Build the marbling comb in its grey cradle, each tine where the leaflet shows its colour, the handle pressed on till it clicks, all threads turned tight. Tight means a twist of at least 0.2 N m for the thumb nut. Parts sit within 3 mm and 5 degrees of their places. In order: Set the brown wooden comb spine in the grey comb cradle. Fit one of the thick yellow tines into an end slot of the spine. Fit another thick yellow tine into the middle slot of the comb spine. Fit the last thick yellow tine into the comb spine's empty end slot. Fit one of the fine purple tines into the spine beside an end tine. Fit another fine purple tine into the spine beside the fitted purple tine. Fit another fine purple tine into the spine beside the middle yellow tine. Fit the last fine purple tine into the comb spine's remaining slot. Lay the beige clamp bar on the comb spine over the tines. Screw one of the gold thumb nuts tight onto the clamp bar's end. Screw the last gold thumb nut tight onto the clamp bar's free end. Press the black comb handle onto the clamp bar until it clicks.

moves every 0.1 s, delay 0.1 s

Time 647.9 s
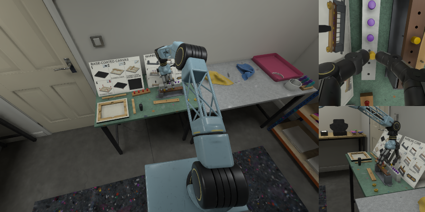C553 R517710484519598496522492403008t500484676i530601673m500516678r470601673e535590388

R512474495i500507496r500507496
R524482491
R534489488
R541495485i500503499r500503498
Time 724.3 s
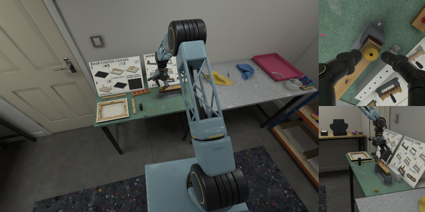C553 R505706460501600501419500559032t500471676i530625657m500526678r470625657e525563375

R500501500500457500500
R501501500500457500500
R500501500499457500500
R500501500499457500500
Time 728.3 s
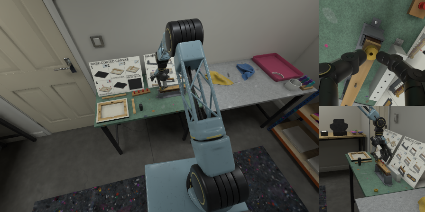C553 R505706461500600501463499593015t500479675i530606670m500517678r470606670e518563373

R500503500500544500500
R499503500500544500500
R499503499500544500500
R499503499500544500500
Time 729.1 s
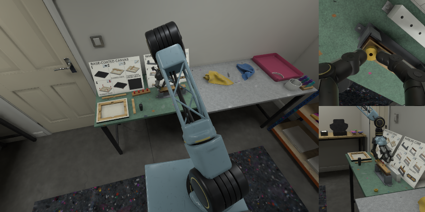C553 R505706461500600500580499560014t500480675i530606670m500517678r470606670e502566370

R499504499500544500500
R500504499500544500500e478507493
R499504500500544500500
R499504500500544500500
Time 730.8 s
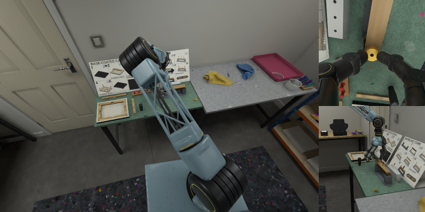C553 R505706460500600501534501406014t500481675i530606670m500518678r470606671e480577364

R499504500500479500500r500500499
R500504499500464500500t500498500m500501500r500500499
R501503499500456500500t500498500m500501500r500501500
R500503500500455500500t500496500m500503500
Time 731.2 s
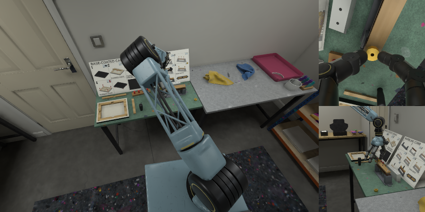C553 R505706460501600501564500424017t500480675i530606670m500520678r470606670e485574365

R500502500500455500500t500492500i500506496m500506500r500506497
R500502500500455500500t500491501i500512492m500506500r500511493
R500502500500456500500i500515490m500505500r500513491
R500501500499457500500t500498501i500512491m500501500r500512491
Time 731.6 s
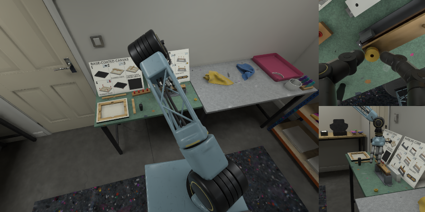C553 R505707460501600501598500480030t500473675i530613666m500526678r470614666e492570367

R500500500499457500500i500508494e516491503
R500501500500456500500r500505496
R500501500500456500500i500502498
R501500500500457500500
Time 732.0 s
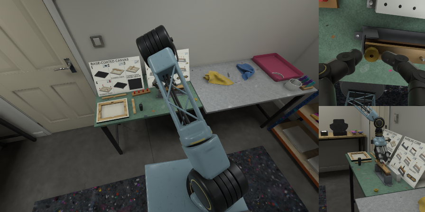C553 R505707460501600501590499544032t500472676i530624657m500527678r470624658e499567369

R500500500500457501500i500501499
R500501500500457500500
R501501500500456500500
R500501500499456500500
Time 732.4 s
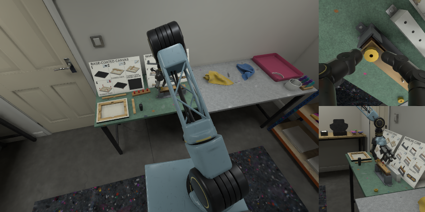C553 R505707460501600501545499589031t500472676i530625657m500526678r470624657e508564371

R500500500499457500500
R500501500500457500500
R500501500500457500500
R500501500500457500500e517497503
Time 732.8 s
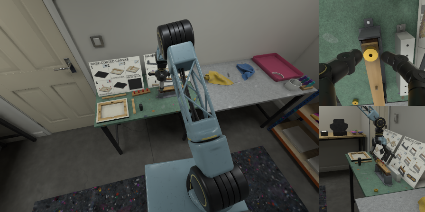C553 R505707460501600501482499598031t500472676i530625657m500526678r470624657e516563373

R500501500500457500500
R500501499500457500500
R500501500499456500500
R500501500499456500500
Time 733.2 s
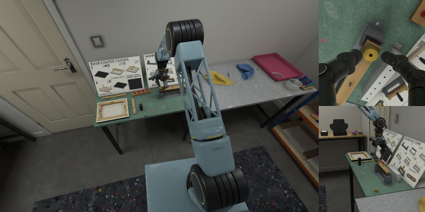C553 R505707460501600501426500567031t500472676i530625657m500526678r470624657e524563375

R500501500500457500500
R501501499500457500500
R501501500500457500500
R500501500500457500500
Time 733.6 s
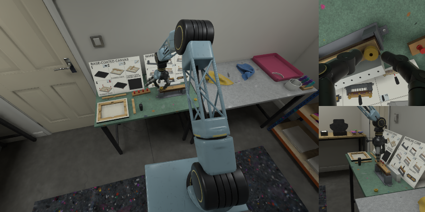C553 R505707460501600501400501508031t500472676i530625657m500526678r470624657e533564377

R500501500500457500500
R500501500500456500500
R500501500499457500500
R500500500499457500500
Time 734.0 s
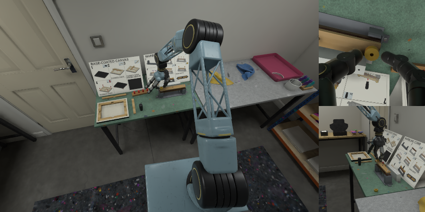C553 R505707460501600501416501446031t500472676i530625657m500526678r470624657e541566378

R500501500500457500500
R501501500500457500500t500502500m500499500
R501501500500456500500t500505500m500495500
R500501500500456500500t500505500
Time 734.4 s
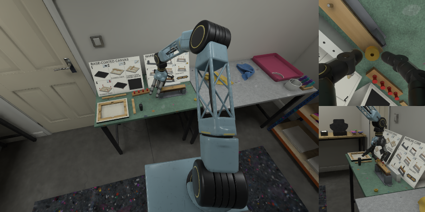C553 R505707460501600501465501406030t500472676i530625657m500526678r470624657e550568380

R500501499500457500500t500505500m500495500
R500501500500460500500t500505500m500495500
R500501501500475500500t500505500m500495500
R501501501500491500500t500502499i500498501m500497499
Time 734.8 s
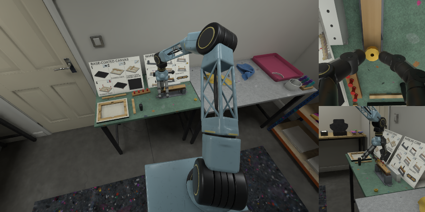C553 R505707460501600501527501404020t500478676i530625657m500522679r470624657e556572381

Rt500502499i500494505m500494498r500496503
Ri500493506m500494497r500493506
R500502500500503500500t500504499i500492506m500492498r500493506
R500502500500518500500i500492506r500492506
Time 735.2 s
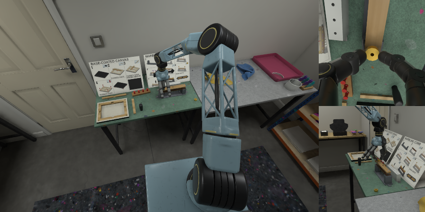C553 R505707460501600501527501404018t500479676i530619661m500521678r470620661e556572381

R500502500500535501500i500492506r500494504
R500501500500543501500i500493505
R500502500500544500500i500493505r500495503
R499502500500544500500r500493504
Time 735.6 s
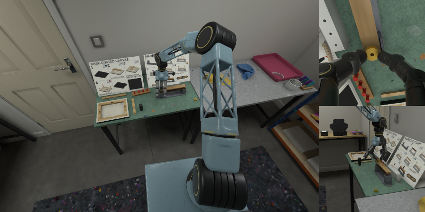C553 R505707460500600501470501405016t500480676i530609669m500519678r470612667e550568380

R499502500500544500500
R500502500500544500500
R500502500500544500500
R499502500500544500500
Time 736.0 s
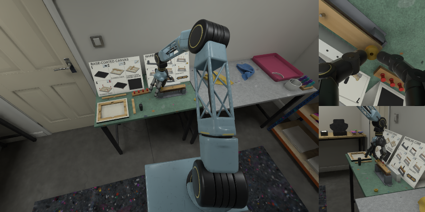C553 R505707460500600501423500436015t500480676i530606671m500518678r470606670e542565378

R499502500500544500500
R500502500500543500500
R500503500500543500500e477496495
R500503500500544500500
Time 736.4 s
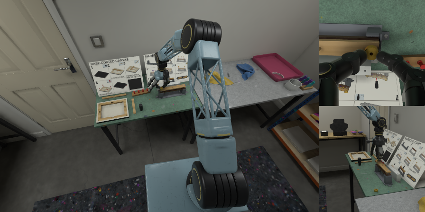C553 R505706460500600501400500496015t500480676i530606671m500518678r470606670e533563376

R499503500500544500500
R500503500500544500500
R500503500500544500500
R499503500500544500500
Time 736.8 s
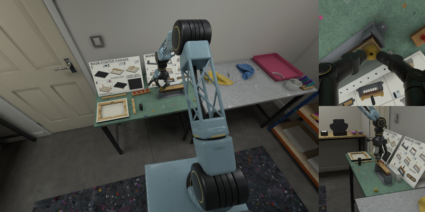C553 R505706461500600501419500558015t500480676i530606671m500518678r470606670e524563375

R499503500500543500500
R499503500500543500500m500497499r500499501
R499503499500544501500
R499503499500544501500
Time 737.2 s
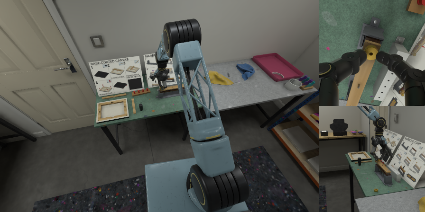C553 R505706461500600501479500598014t500479676i530606671m500517678r470606671e516563373

R500503500500544500500
R499503500500544500500
R499503500500543500500
R499504500500543500500
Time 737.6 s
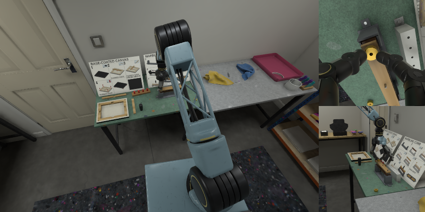C553 R505706461500600500542500591014t500480676i530606671m500517678r470605671e508564371

R499504500500544500500
R499503500500544500500e476506494
R500504499500544500500
R500504499500544500500
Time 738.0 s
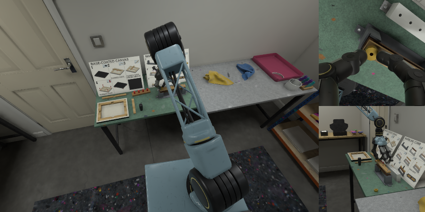C553 R505706461500600500585500553014t500480676i530606671m500518678r470605671e499567369

R500504500500544500500
R500504500500544499500
R500504500500543499500
R500504499500543500500
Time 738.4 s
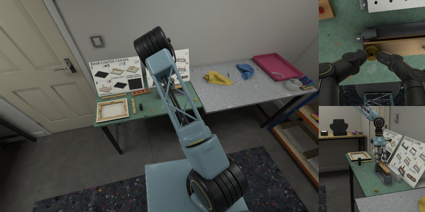C553 R505706461500600500600500490014t500480675i530606671m500518677r470605671e491571367

R500504500500544500500
R500504500500544500500
R500504500500544500500
R500504499500544500500
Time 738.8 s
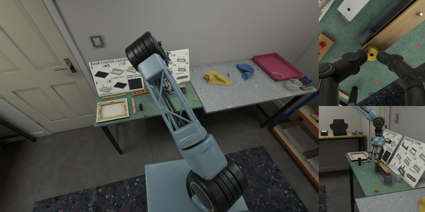C553 R505706461500600501573500432014t500481675i530606671m500518678r470605671e485574366

R500504500500541500500e483512495
R500504500500525500500
R500504500500509500500
hold
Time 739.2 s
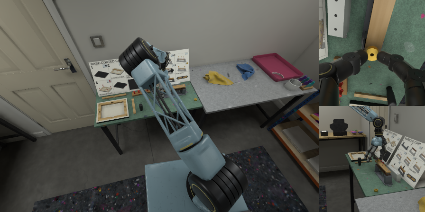C553 R505706460500600501534501406014t500481675i530606671m500519678r470605671e480578364

hold
R500504500499498499500m500497499
R500504500499493500500t500501500m500499500
R500504500500479500500t500499500m500501500
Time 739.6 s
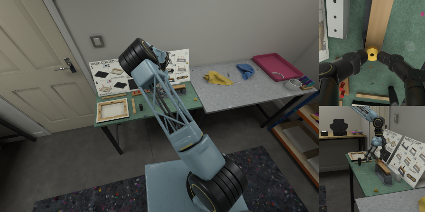C553 R505706461501600500535500406014t500481675i530606671m500519678r470605671e480578364

R501503500500464500500
R501503499500456500500t500498500
R500503500500455500500t500498500m500501500
R500503500500456500500t500496500m500503500
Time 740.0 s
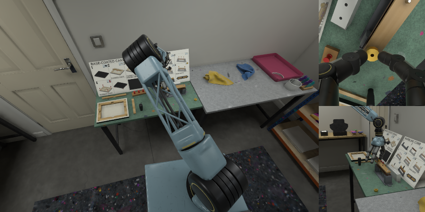C553 R505707460500600501577500436017t500480675i530606671m500520678r470605671e486573366

R500503500500455500500t500491500i500506496m500507500r500506496
R501502500500455500500t500490500i500512492m500507500r500513492
R500501499499456500500t500491500i500514490m500505500r500514490e515491503
R500500500500457500500t500497500i500511491m500501500r500512491
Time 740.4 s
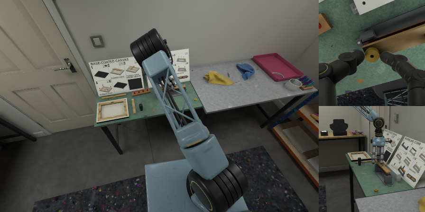C553 R505707460501600501600499504033t500471675i530617664m500528678r470617663e494570368

R499501500500457500500t500501500i500507494m500498500r500505496
R501501500500457500500i500505496
R501500500500456500500r500505496
R500501500499456500500
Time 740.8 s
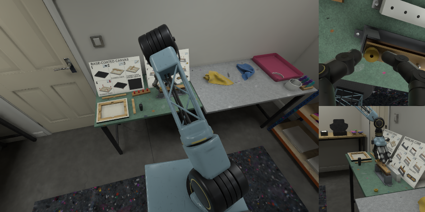C553 R505707461501600501582499557032t500471675i530622659m500526678r470622660e501566370

R500501500499457500500
R500501500500457500500t500500501r500502498
R500500500500457501500
R500500500500457500500
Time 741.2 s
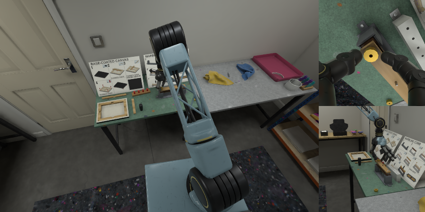C553 R505707461500600501522499597031t500471676i530624657m500526678r470622659e510564372

R501501500500457500500r500503497
R500501499500456500500
R500501500500456500500
R500501500499457500500e517499503
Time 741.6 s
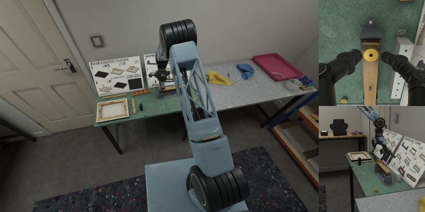C553 R505707461500600501458499591031t500471676i530624657m500526678r470622659e518563374

R500501500499457500500
R500501500500457500500
R500501500500457500500
R500501500500456500500
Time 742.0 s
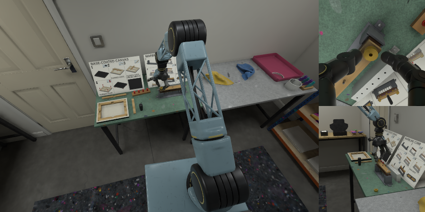C553 R505707460501600501412500548031t500471676i530624657m500526678r470622659e526563375

R500501500500456500500
R501501500500457500500
R500501500500457500500
R500501500500457500500
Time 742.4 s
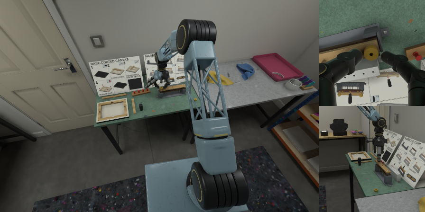C553 R505707461501600501400501492031t500471676i530624657m500526678r470622659e535564377

R501501499500457500500
R501501499499457500500
R500501500499457500500
R500501501500456500500
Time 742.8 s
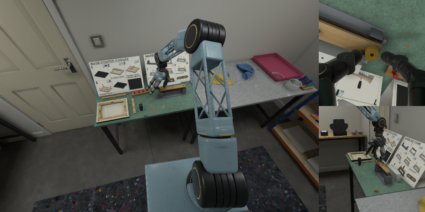C553 R505707460501600500425501434031t500471676i530624657m500526678r470622659e543566379

R500501500500456500500t500502500m500499501r500503498
R500501500500457500500t500506500m500496501
R500501500500457500500m500495500
R501501500500457500500t500506500m500494500
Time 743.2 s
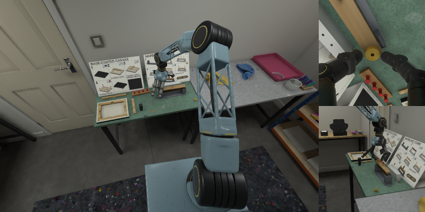C553 R505707460501600500481501402026t500474676i530624657m500524679r470624658e551569380

R500501500500460500500t500505500m500499500
R500501500500475500500t500503499i500498501m500495498r500498502
R500502500500491500500i500495505m500493497r500493506
R500502500t500503498i500493506m500491497
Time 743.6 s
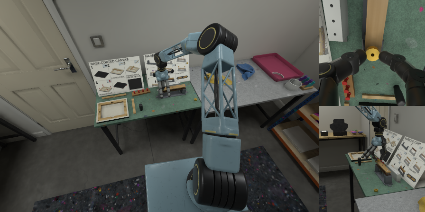C553 R505707460501600501528500404019t500479676i530622659m500521678r470623659e556572381

Rt500504499i500492506m500493499r500492506
Ri500492506m500494499r500492506
R500501500500503500500i500493505r500492506
R500502500500518500500i500492505r500492505
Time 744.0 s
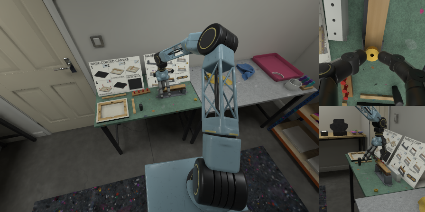C553 R505707460501600501527500404018t500479676i530614665m500521678r470614665e556572381

R500502500500534501500
R499501500500543500500i500495503m500493498r500496503
R500502500500545500500
R499502500500544500500
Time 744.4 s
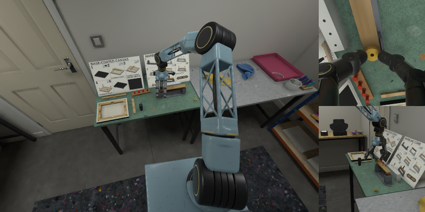C553 R505707460500600500469500405016t500480675i530607670m500520678r470608670e549568380

R500502500500544500500
R500502501500544500500i500499501m500495499r500501499
R500502500500544500500
R500502500500543500500
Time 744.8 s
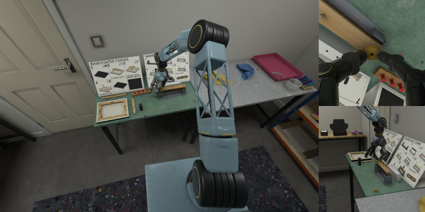C553 R505707460500600500423500437016t500480676i530606671m500519678r470607671e542566378

R500502500500543500500r500499500
R500503500500544500500
R499503500500544500500e475495495
R499502500500544500500
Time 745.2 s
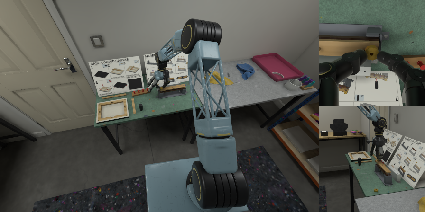C553 R505707461500600501400500497015t500480676i530605671m500519678r470606670e533564377

R499503500500544500500
R500503500500544500500
R500503500500544500500
R499503500500543500500
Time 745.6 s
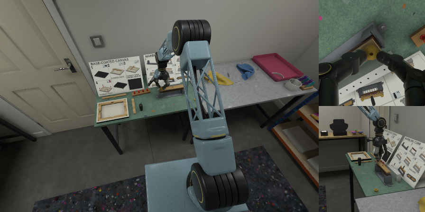C553 R505707461500600501419500558015t500479676i530605671m500518678r470606670e524563375

R499503500500543500500
R500503500500544500500
R500503500500544500500
R499503500500544500500
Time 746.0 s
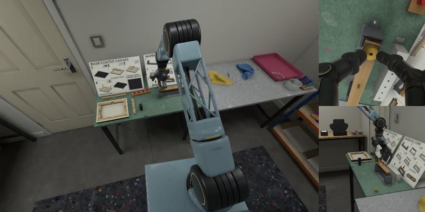C553 R505707461500600501471500596015t500479676i530605671m500518678r470606670e516563373

R499503500500544500500
R499503500500544500500
R499504500500543500500
R499504500500543500500
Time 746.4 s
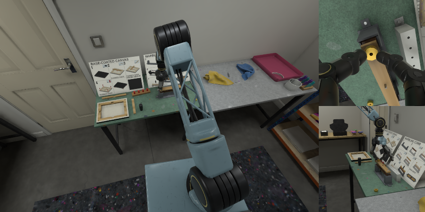C553 R505707461500600500542500591015t500479676i530605671m500518678r470606670e507565371

R499503500500544500500
R499504500500544500500
R499504499500544500500
R500504499500544500500
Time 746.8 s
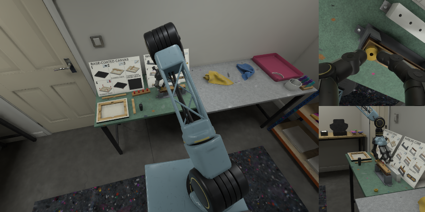C553 R505706461500600500585500553015t500480676i530605671m500518678r470606670e500567369

R500504500500544500500e478508494
R500504500500543500500
R500504499500543499500
R500504499500544499500
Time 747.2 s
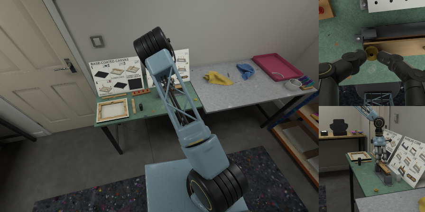C553 R505707461500600500600500491015t500480676i530605671m500518678r470606670e491571367

R500504500500544500500
R500504500500544500500
R500504500500544500500
R500504500500544500500
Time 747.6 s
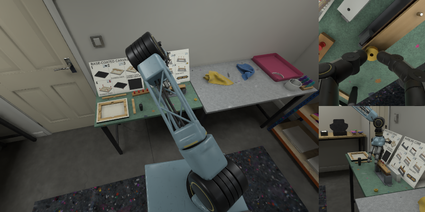C553 R505707461500600501573500432015t500480676i530605671m500519678r470606670e484575366

R500504500500541500500
R500504500500525500500
R500504500500509500500
hold
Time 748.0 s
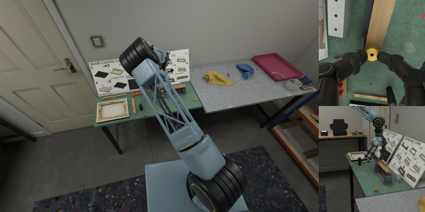C553 R505707461500600501534501406015t500481675i530605671m500519678r470606670e481577365

hold
R500504500500498500500m500497499r500499501
R500504500500494500500t500501500m500499500r500499500e499500499
R500504500500479500500t500499500m500501500r500500499e504497501
